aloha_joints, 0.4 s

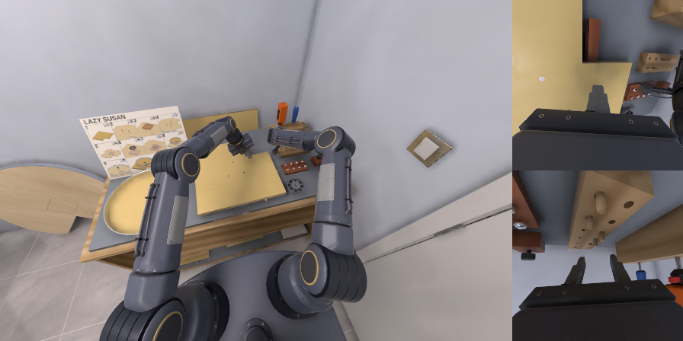R joints 18 66 23 64 -110 69 -67, 689 -414 91, 35 -74 -58, 90 44 -1, 46. L joints -22 77 1 39 4 62 21, 630 -130 102, 1 -42 -91, 2 -91 42, 0. Torso joints 553. Base. Head -14 52. Camera 48 -20 740, 60 -15 -79, -24 -97 0
[-0.381, 1.341, 0.012, 0.686, 0.077, 1.075, 0.365, 0.00, 0.321, 1.156, 0.406, 1.108, -1.923, 1.200, -1.178, 0.42, 0.553, 0.000, 0.000, 0.000, -0.243, 0.906]

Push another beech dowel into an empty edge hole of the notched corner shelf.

[-0.380, 1.342, 0.013, 0.684, 0.077, 1.076, 0.365, 0.00, 0.320, 1.157, 0.401, 1.112, -1.929, 1.193, -1.173, 0.42, 0.553, 0.000, 0.000, 0.000, -0.243, 0.906]
